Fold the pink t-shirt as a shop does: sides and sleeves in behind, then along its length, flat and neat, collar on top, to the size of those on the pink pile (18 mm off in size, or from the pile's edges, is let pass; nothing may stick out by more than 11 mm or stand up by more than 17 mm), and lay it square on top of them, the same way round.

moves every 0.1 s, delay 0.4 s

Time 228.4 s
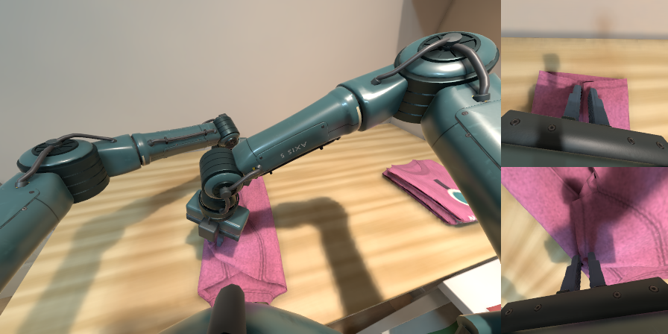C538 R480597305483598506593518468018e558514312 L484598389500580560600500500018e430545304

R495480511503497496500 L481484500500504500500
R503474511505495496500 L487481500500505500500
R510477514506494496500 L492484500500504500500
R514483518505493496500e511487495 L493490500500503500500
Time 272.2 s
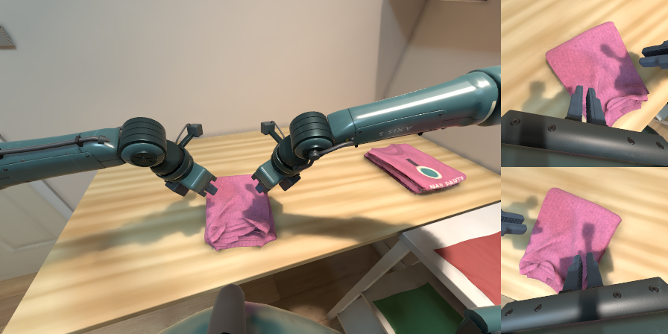C538 R507583335467589532570499572009e595511301 L476584333529588537579500439008e390538283

R496514503497492496500 L505514503496508505500
R497514498498494497500 L503513499497506504500
R498513496499496498500 L502513496498504502500
R499508497 L501509497500502501500
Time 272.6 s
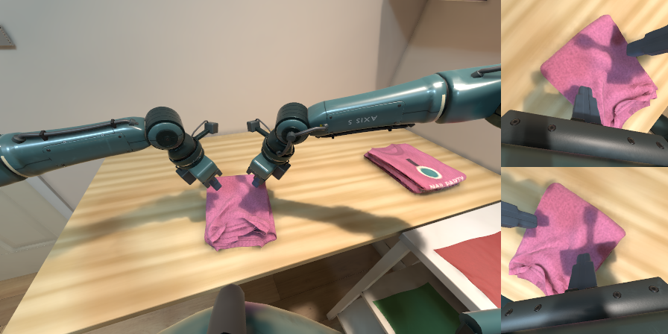C538 R504586341470593523559499581000e589515306 L478587339528593526568500427000e396538289

R500503499500499499500 L501503499
hold
R500500500
hold
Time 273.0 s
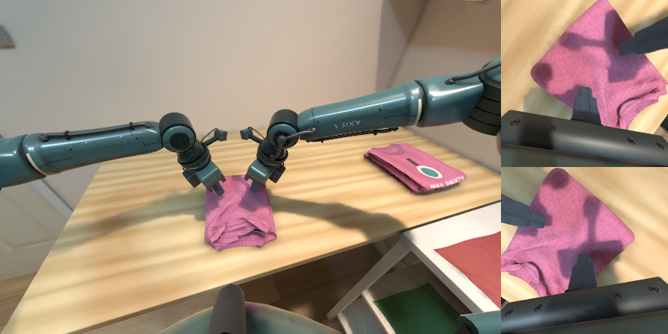C538 R503592341473595516550500586000e585517308 L479594339525595518561499421000e400539292

R502499500 L503500498
R505498500 L506500497
R508497500 L509501495
R510497499 L510501494
R512497499499500501500 L512502492
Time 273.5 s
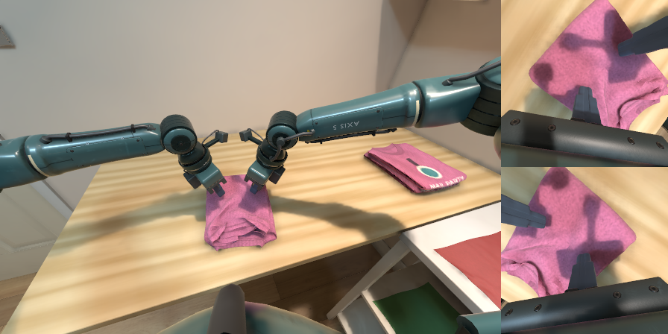C538 R503593341474595516550499587000e584517309 L479594339525595519561500420000e400539292

R514497499 L513503491
R515497498 L513503490
R516496497 L513503489
R517496497 L513505489499501500500
